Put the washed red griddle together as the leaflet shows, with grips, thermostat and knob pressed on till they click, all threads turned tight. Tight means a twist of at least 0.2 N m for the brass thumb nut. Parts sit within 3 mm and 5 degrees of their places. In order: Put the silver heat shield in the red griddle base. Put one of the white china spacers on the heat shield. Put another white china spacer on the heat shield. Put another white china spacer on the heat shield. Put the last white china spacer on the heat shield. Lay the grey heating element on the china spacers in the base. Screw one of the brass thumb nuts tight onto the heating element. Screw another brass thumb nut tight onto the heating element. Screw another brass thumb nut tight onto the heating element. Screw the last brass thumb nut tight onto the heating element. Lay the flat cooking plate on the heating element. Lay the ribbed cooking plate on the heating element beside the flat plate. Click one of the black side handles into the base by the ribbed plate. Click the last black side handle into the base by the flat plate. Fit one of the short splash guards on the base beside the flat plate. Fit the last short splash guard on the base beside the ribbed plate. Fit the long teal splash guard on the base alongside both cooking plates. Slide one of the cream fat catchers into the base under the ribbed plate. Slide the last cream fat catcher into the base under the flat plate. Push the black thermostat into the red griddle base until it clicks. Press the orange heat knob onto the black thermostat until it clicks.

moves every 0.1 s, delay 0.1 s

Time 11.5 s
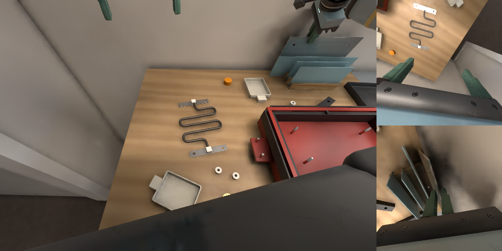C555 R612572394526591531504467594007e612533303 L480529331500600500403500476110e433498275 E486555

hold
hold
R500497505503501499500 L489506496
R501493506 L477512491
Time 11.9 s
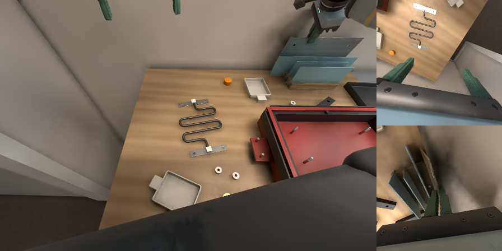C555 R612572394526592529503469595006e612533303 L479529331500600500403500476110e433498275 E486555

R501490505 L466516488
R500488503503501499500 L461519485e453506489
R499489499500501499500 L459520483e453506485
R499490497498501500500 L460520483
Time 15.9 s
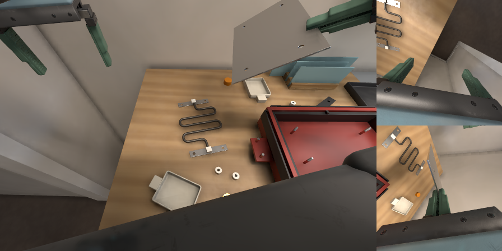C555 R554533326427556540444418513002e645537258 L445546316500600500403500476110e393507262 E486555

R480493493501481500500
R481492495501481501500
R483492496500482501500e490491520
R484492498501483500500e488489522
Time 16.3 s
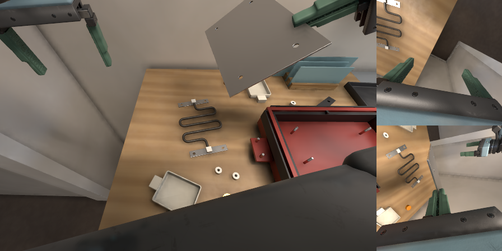C555 R544530322418556514443418495002e641534268 L445546316500600500403500476110e393507262 E486555

R485490501501483501500e486490524
R487492503501484501500
R493495503501491501500
R498498501
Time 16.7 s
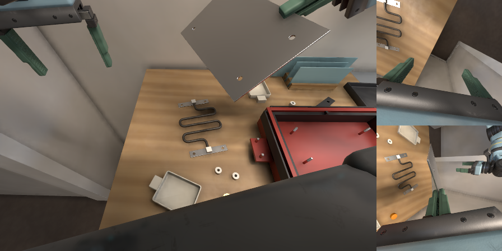C555 R538527323417556496446418481002e635530279 L445546317500600500403500476110e393507262 E486555

R501498499500500501500
hold
R499499500500499501500
R497498502500496501500
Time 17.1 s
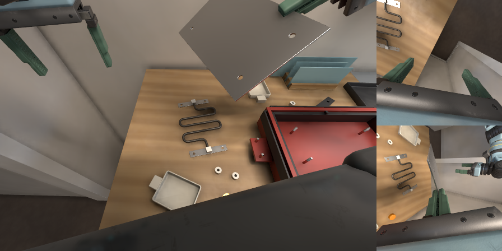C555 R538526323417555494447418480002e634530280 L445546317500600500403500476110e393507262 E486555

R496496502500494501500
R497497502501496501500
hold
hold
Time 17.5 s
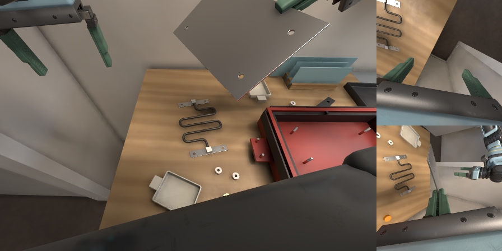C555 R537526324417555489448418476002e632529283 L445547317500600500403500476110e393507262 E486555

hold
B498500497
B492500487
R501498499500499501500 B483500472
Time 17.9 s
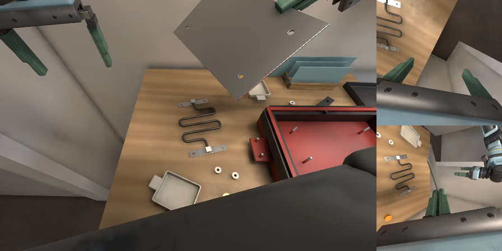C555 R537526324417555489448418476002e632529283 L445547317500600500403500476110e393507261 E486555

B475501458
R502498496 B468502447
B462502438
B458502431
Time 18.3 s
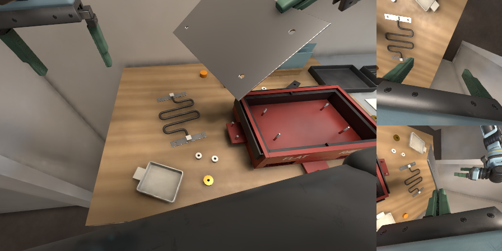C555 R537526324417555488449418476002e629529288 L445547317500600500403500476110e391507261 E486555

B457503429
B458503430
B459503432
B463502439
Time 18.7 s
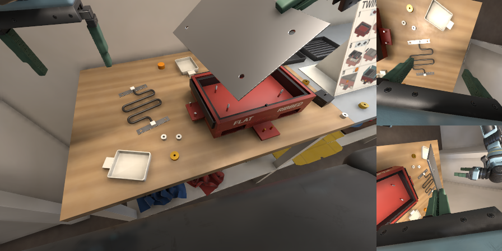C555 R537526324417555488449418476002e629529289 L445546317500600500403500476110e391507261 E486555

B469502448
B476501459
B484500472
B493500487
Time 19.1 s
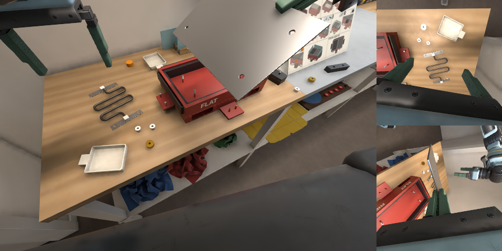C555 R537525324417555488449418476002e630529286 L445546317500600500403500475110e392507262 E486555

hold
hold
hold
hold
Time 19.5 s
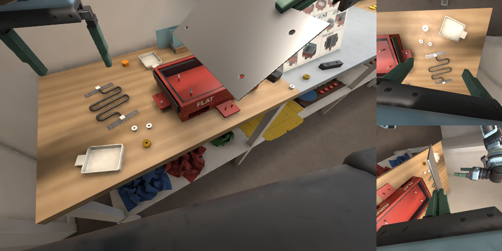C555 R537526324418555488448418476002e632529282 L445547317500600500403500476110e393507262 E486555

hold
R500499500
hold
hold
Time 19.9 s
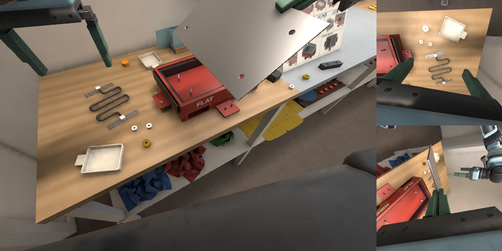C555 R537526324417555488448418476002e632529283 L445546317500600500403500476110e393507262 E486555

hold
R500502500505498499500
R500504501510496498500
R500505502513495497500
R500506504515495496500
